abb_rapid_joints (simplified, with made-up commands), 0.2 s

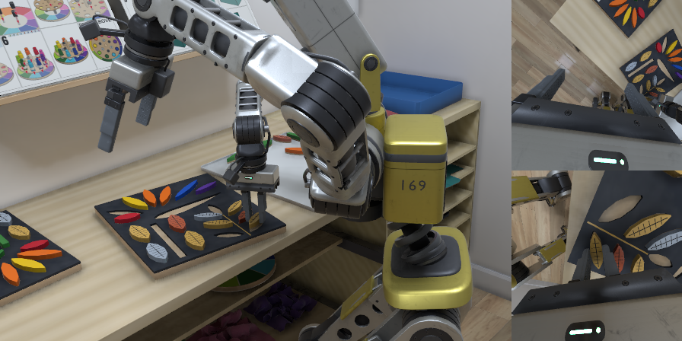R joints 99 28 -98 132 -87 82 17, 275 -64 45, 0 -1 -100, 100 -7 0, 21. L joints 7 131 30 100 -49 89 -156, 365 319 386, 40 -2 -91, -5 -100 0, 110. Torso joints 281. Base. Camera -46 1120 668, 24 -89 -38, -97 -23 -7
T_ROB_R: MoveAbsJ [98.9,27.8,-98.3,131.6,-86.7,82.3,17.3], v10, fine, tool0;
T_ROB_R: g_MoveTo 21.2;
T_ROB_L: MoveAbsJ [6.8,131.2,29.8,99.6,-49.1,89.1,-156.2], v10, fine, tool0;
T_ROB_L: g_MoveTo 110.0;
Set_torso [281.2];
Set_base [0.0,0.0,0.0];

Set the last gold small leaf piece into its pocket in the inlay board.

T_ROB_R: MoveAbsJ [98.1,27.7,-99.1,131.7,-88.1,81.9,17.6], v40, fine, tool0;
T_ROB_R: g_MoveTo 12.3;
